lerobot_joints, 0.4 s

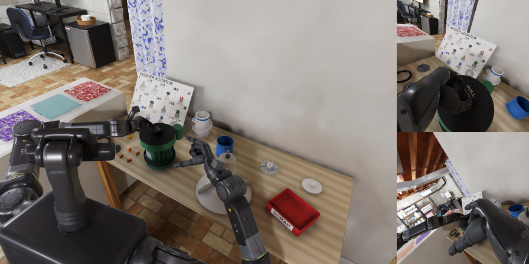R joints 36 43 -9 132 -102 44 -116, 436 -88 345, 0 98 -20, 96 6 28, 72, tips 15 -12 123, 15 106 124, 6 44 74, -10 40 67, -21 39 60. L joints 103 48 -97 103 37 -56 136, 661 170 217, 52 -56 -65, -74 -68 0, 22, tips 16 -21 124, 16 -72 125, 6 -44 72, -10 -41 65, -21 -39 58. Torso joints 191. Base. Camera -159 -366 928, 75 28 -61, 36 -93 2
{"right_j1.pos": 35.7, "right_j2.pos": 43.3, "right_j3.pos": -9.4, "right_j4.pos": 132.0, "right_j5.pos": -102.0, "right_j6.pos": 43.6, "right_j7.pos": -116.2, "right_grip.pos": 75, "right_thumb_x.pos": 15.1, "right_thumb_y.pos": -12.3, "right_thumb_z.pos": 123.0, "right_index_x.pos": 15.3, "right_index_y.pos": 105.6, "right_index_z.pos": 123.8, "right_middle_x.pos": 6.0, "right_middle_y.pos": 43.8, "right_middle_z.pos": 74.3, "right_ring_x.pos": -10.0, "right_ring_y.pos": 40.0, "right_ring_z.pos": 66.6, "right_little_x.pos": -21.0, "right_little_y.pos": 38.7, "right_little_z.pos": 59.7, "left_j1.pos": 103.1, "left_j2.pos": 47.8, "left_j3.pos": -97.5, "left_j4.pos": 103.4, "left_j5.pos": 36.6, "left_j6.pos": -55.8, "left_j7.pos": 136.2, "left_grip.pos": 23, "left_thumb_x.pos": 15.6, "left_thumb_y.pos": -20.6, "left_thumb_z.pos": 124.3, "left_index_x.pos": 16.2, "left_index_y.pos": -72.2, "left_index_z.pos": 125.1, "left_middle_x.pos": 6.4, "left_middle_y.pos": -43.7, "left_middle_z.pos": 72.4, "left_ring_x.pos": -9.9, "left_ring_y.pos": -40.5, "left_ring_z.pos": 64.7, "left_little_x.pos": -21.5, "left_little_y.pos": -39.4, "left_little_z.pos": 58.4, "t1.pos": 190.5, "forward.pos": 0.0, "left.pos": 0.0, "turn_left.pos": 0.0}

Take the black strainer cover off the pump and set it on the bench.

{"right_j1.pos": 35.7, "right_j2.pos": 43.3, "right_j3.pos": -9.4, "right_j4.pos": 132.0, "right_j5.pos": -102.0, "right_j6.pos": 43.6, "right_j7.pos": -116.2, "right_grip.pos": 75, "right_thumb_x.pos": 14.9, "right_thumb_y.pos": -12.0, "right_thumb_z.pos": 123.1, "right_index_x.pos": 15.6, "right_index_y.pos": 105.7, "right_index_z.pos": 124.2, "right_middle_x.pos": 6.0, "right_middle_y.pos": 43.8, "right_middle_z.pos": 74.2, "right_ring_x.pos": -10.1, "right_ring_y.pos": 40.2, "right_ring_z.pos": 66.4, "right_little_x.pos": -20.7, "right_little_y.pos": 38.6, "right_little_z.pos": 59.8, "left_j1.pos": 101.2, "left_j2.pos": 45.1, "left_j3.pos": -97.4, "left_j4.pos": 100.9, "left_j5.pos": 34.8, "left_j6.pos": -55.4, "left_j7.pos": 137.3, "left_grip.pos": 51, "left_thumb_x.pos": 15.6, "left_thumb_y.pos": -3.6, "left_thumb_z.pos": 124.3, "left_index_x.pos": 15.1, "left_index_y.pos": -90.0, "left_index_z.pos": 125.6, "left_middle_x.pos": 6.3, "left_middle_y.pos": -43.7, "left_middle_z.pos": 74.5, "left_ring_x.pos": -10.0, "left_ring_y.pos": -40.1, "left_ring_z.pos": 66.5, "left_little_x.pos": -21.3, "left_little_y.pos": -38.7, "left_little_z.pos": 59.5, "t1.pos": 190.5, "forward.pos": 0.0, "left.pos": 0.0, "turn_left.pos": 0.0}
